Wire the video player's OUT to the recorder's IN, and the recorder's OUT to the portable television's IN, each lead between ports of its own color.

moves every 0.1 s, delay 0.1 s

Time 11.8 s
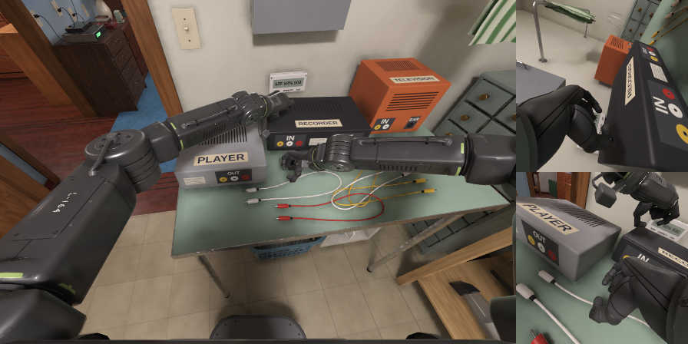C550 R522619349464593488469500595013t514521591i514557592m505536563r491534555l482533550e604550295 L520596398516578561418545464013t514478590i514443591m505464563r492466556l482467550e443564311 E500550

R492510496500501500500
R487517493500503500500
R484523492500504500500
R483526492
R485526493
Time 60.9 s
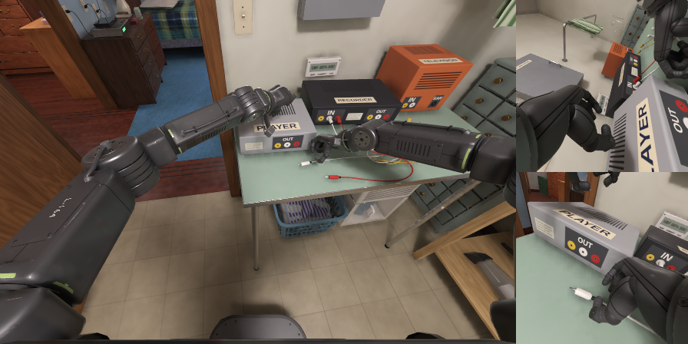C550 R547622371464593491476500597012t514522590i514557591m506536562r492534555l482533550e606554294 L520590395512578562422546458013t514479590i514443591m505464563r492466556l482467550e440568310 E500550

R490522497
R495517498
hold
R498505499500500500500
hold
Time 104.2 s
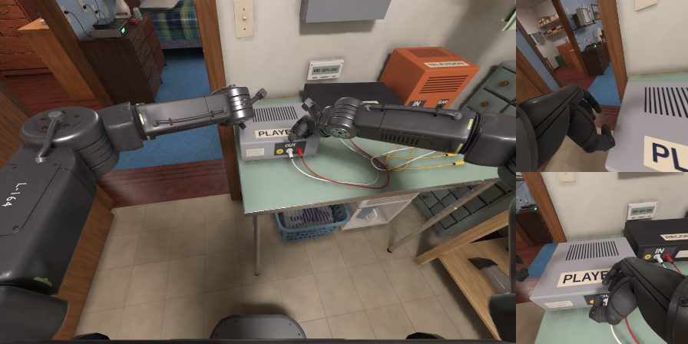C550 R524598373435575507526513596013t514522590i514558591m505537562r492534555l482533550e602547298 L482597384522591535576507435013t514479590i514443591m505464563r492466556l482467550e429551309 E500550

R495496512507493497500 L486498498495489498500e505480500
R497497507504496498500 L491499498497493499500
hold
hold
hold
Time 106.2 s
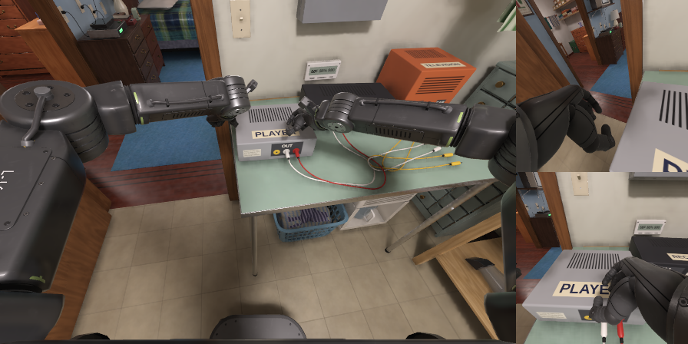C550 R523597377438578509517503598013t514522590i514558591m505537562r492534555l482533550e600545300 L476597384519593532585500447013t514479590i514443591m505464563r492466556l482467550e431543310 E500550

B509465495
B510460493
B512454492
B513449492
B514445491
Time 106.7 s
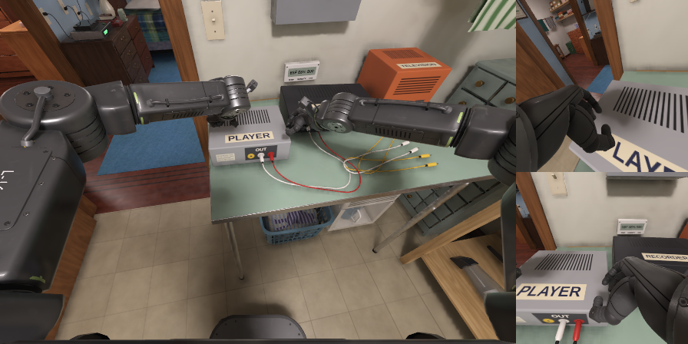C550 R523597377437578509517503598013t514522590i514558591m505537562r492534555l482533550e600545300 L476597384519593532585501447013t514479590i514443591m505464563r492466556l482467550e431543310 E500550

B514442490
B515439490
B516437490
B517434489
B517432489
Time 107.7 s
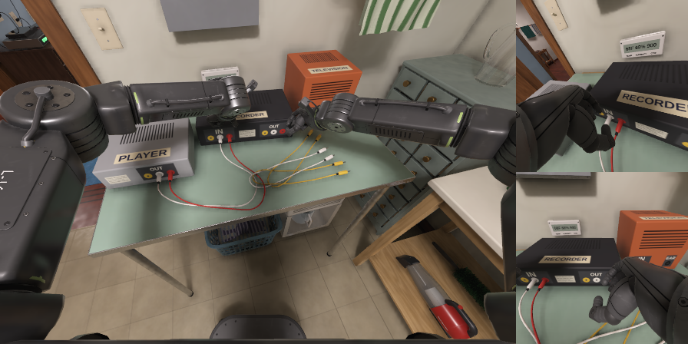C550 R523597377437577509517503598013t514522590i514558591m505537562r492534555l482533550e599545299 L476597384519593532585501448013t514479590i514443591m505464563r492466556l482467550e430543309 E500550

B516438489
B515441490
B514444491
B513447492
B513452492
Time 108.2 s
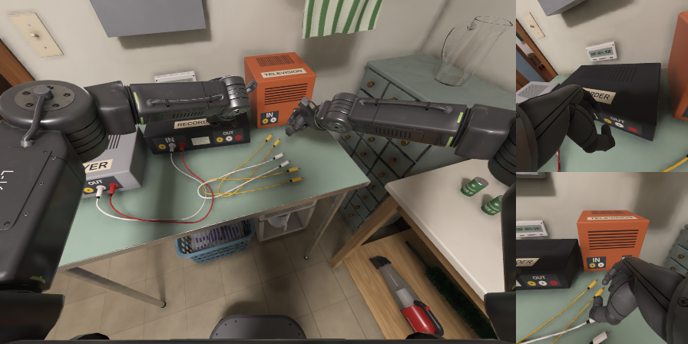C550 R522597377437577509517503598013t514522590i514558591m505537562r492534555l482533550e599545299 L476597384519593532585501448013t514479590i514443591m505464563r492466556l482467550e430543309 E500550

B511457493
B510462493
B508468495
B507474496
B505480497
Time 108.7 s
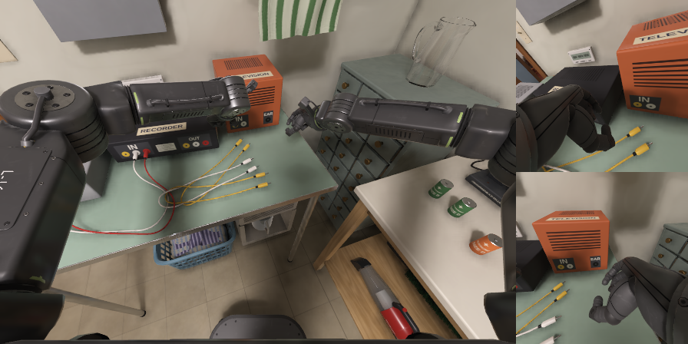C550 R522597377437577509517503598013t514522590i514558591m505537562r492534555l482533550e599545299 L476597384519593532585501448013t514479590i514443591m505464563r492466556l482467550e430543309 E500550

B503486497
B502493499
hold
hold
hold
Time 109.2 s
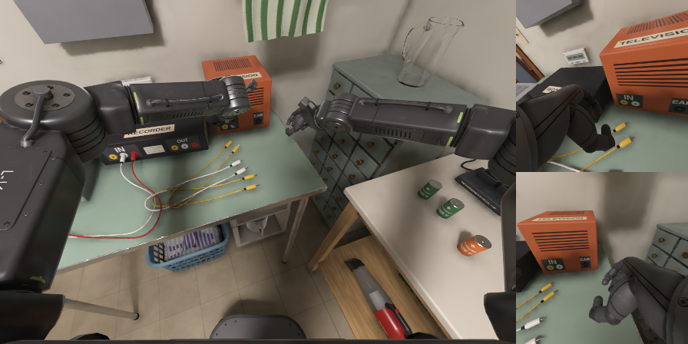C550 R522597377437577509517503598013t514522590i514558591m505537562r492534555l482533550e599545299 L476597384519593532585501448013t514479590i514443591m505464563r492466556l482467550e430543309 E500550

hold
hold
L499508499e501500500
L497517499e504498501
L496530499e506498501
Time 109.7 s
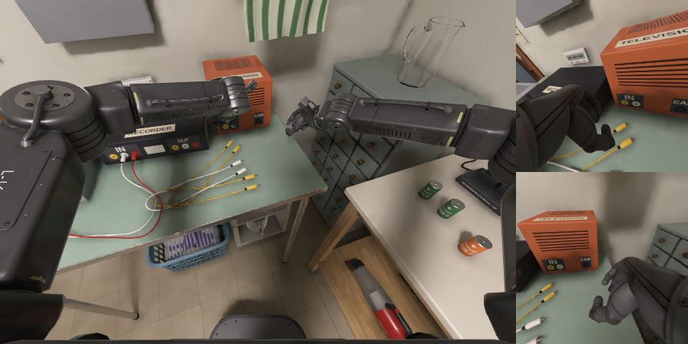C550 R522597377437577509517503598013t514522590i514558591m505537562r492534555l482533550e599545299 L476597384519593532585501448013t514479590i514443591m505464563r492466556l482467550e430543309 E500550

L495539499e507504502
L495544499e504513501
L494543499499501500500e504518502
L495535499
L496526498
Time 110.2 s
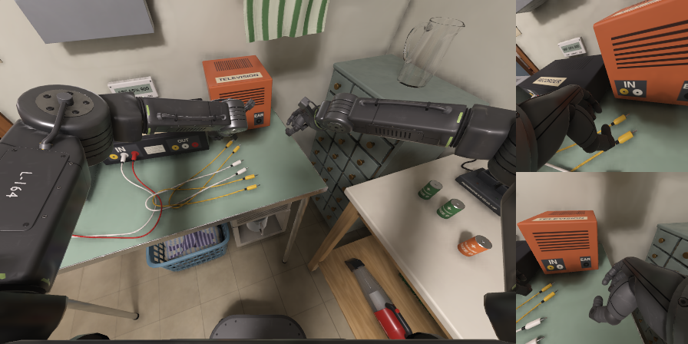C550 R523597377437577509517503598013t514522590i514558591m505537562r492534555l482533550e599545299 L474612384519593532585501447013t514479590i514443591m505464563r492466556l482467550e432546310 E500550

L498514498
hold
L500503499
hold
hold
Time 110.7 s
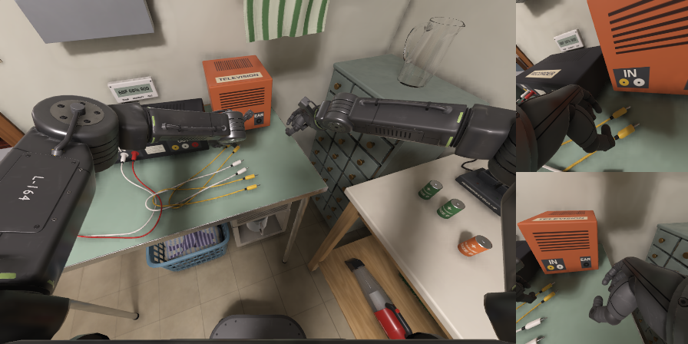C550 R523597377437577509517503598013t514522590i514558591m505537562r492534555l482533550e599545299 L473618384519593532585500447013t514479590i514443591m505464563r492466556l482467550e433549310 E500550

L500500499
R498500499501499499500 L501500498
R495499500503496498500 L503500496500502499500
R491499500507493496500 L505500492500504499500
R488498501510490495500 L508500489500506500500
R485497502513487493500 L510500486500508500500
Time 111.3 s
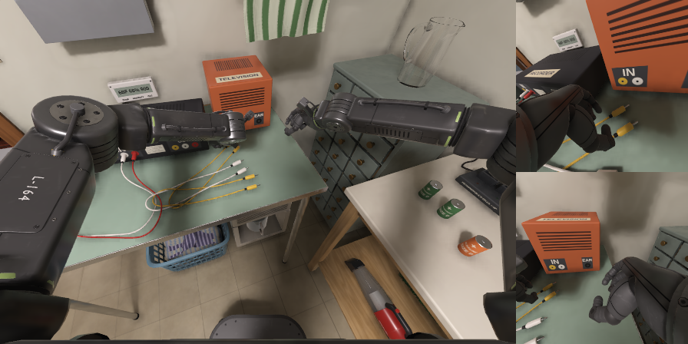C550 R521596378439578509514500599013t514522590i514558591m505537562r492534555l482533550e598545300 L474618383521593531584500445013t514479590i514443591m505464563r492466556l482467550e432549310 E500550

R482496503514485492500 L512500484500509500500
R481497503515484492500 L513501483500510500500
R480497502516483492500 L513501483500510500500
R481497502516483491500 L513501483500510500500e497493499
R481496502516483491500 L514500483500509500500e497495499
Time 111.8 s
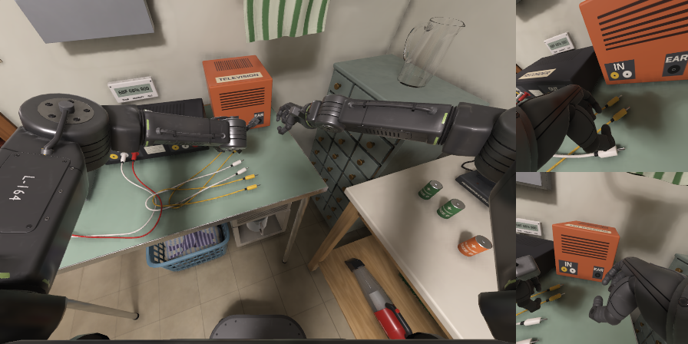C550 R515595379445582513492480598013t514522590i514558591m505537562r492534555l482533550e595546302 L480618377524593529576500435013t514479590i514443591m505464563r492466556l482467550e430548310 E500550

R481496503516484491500 L514500483500509499500e497495499
R480497502516483492500 L514500483500509499500
R480497503516483492500 L513500483500510500500
R480497502516483492500 L513501483500510500500
R481496502515484491500 L514501483500510500500
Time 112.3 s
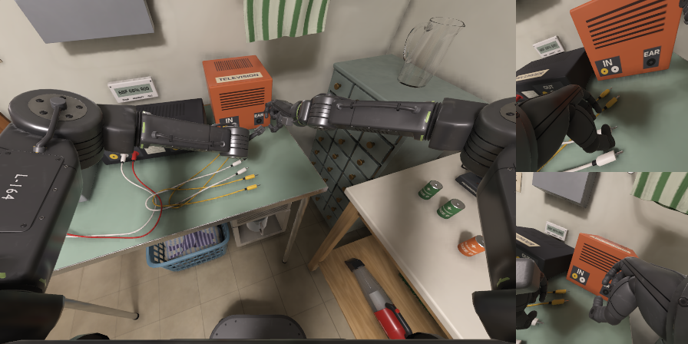C550 R507594381451585519466461586013t514522590i514558591m505537562r492534555l482533550e590545305 L485618370528593525567500426013t514479590i514443591m505464563r492466556l482467550e429546309 E500550

R481496502515484491500 L514501483500510500500
R481497502516484491500 L514500483500510500500
R481497502516483491500 L514500483500510500500
R480497502516483492500 L514501483500510499500
R481497503516483492500 L513501483500509499500e501496500
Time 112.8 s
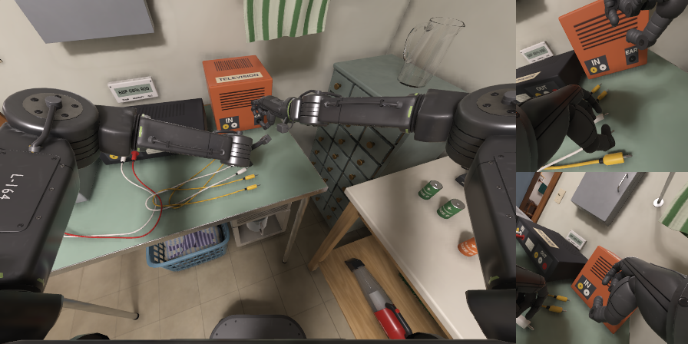C550 R499592382456586527443450565013t514522590i514558591m505537562r492534555l482533550e583542308 L491618364531593521556500417013t514479590i514443591m505464563r492466556l482467550e428546309 E500550

R481497502515484492500 L513501483500509500500
R481497502515484491500 L513500483500510500500
R481497502516484491500 L514500483500510500500
R481497502516483491500 L514500483500510500500
R481497502516483491500 L514500483500510500500
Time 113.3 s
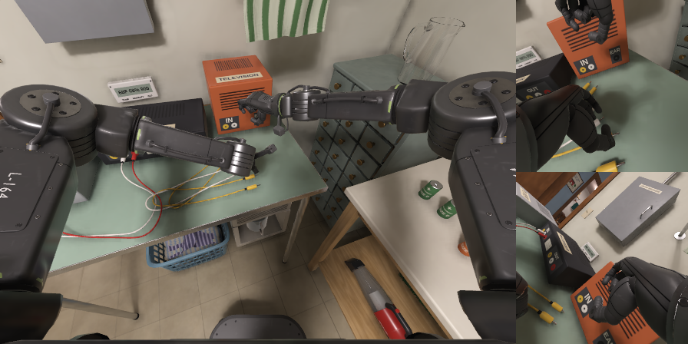C550 R491591384459584536424447538013t514522590i514558591m505537562r492534555l482533550e575540310 L497618357534593517544500410013t514479590i514443591m505464563r492466556l482467550e428545309 E500550

R481497502516483491500 L514501483500510500500
R482497502515484492500 L514501483500509499500
R484497502513486493500 L512501484500508499500
R487498502511488494500 L510500487499507500500
R490499501509491495500 L508500490500506500500
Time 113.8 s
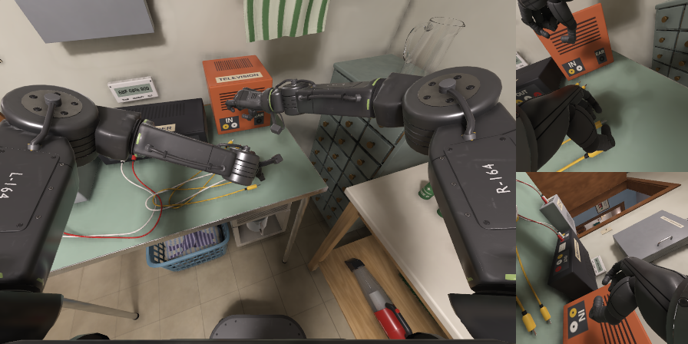C550 R484589385459580544413451507013t514522590i514558591m505537562r492534555l482533550e566540312 L503618350536592512532500405013t514479590i514443591m505464563r492466556l482467550e428545309 E500550

R493500500506494497500
L503501496500502500500
hold
hold
hold
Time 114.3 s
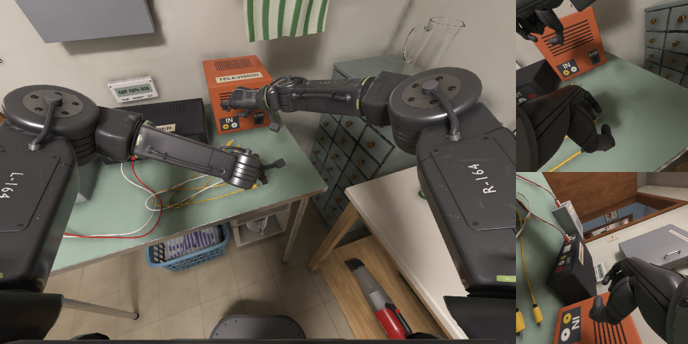C550 R481589386459578547411455496013t514522590i514558591m505537562r492534555l482533550e562540313 L505618348536593510527500404013t514479590i514443591m505464563r492466556l482467550e429545309 E500550

L500500499 B500500501
B504497509
B510492525
B516487542
B521484554
B525481562
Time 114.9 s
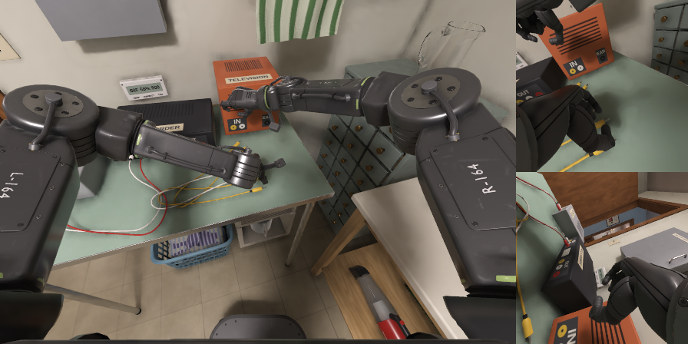C550 R481589386459578547411455496013t514522590i514558591m505537562r492534555l482533550e562541313 L505618348536593510527500404013t514479590i514443591m505464563r492466556l482467550e429545310 E500550

B526480565
B525481563
B522484556
B517487544
B511492527
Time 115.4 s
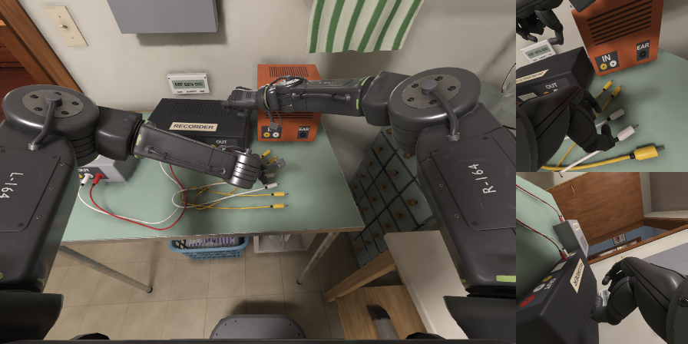C550 R481589386458578547411455496013t514522590i514558591m505537562r492534555l482533550e562540312 L505618348536593510527500404013t514479590i514443591m505464563r492466556l482467550e428545309 E500550

B504497511
hold
hold
hold
hold
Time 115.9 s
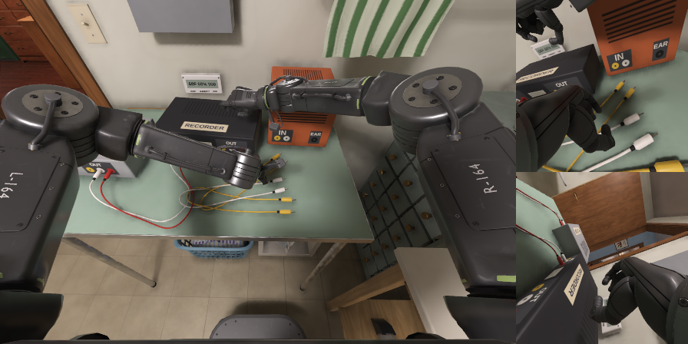C550 R481588386459578547411455496013t514522590i514558591m505537562r492534555l482533550e563540313 L505618348536593510527500404013t514479590i514443591m505464563r492466556l482467550e429545309 E500550

L506505501497500499500
L512508502494501498500
L520514503489501497500
L525520506486501497500
L525524505487501497500
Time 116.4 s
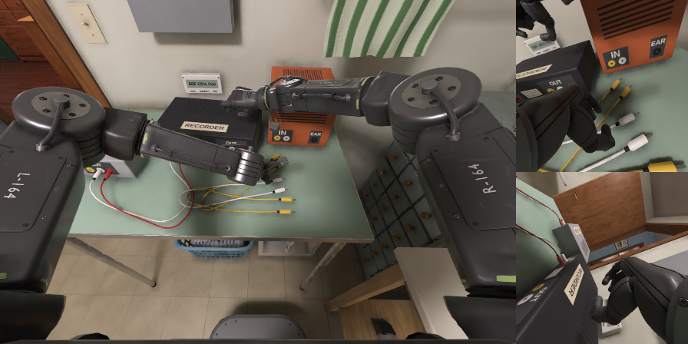C550 R481589386459578547411455496013t514522590i514558591m505537562r492534555l482533550e562540313 L508620349538592504526494404013t514479590i514443591m505464563r492466556l482467550e431546310 E500550

L520525504491501498500e522516504
L512522501e514512502
L506517500
L502511499
hold
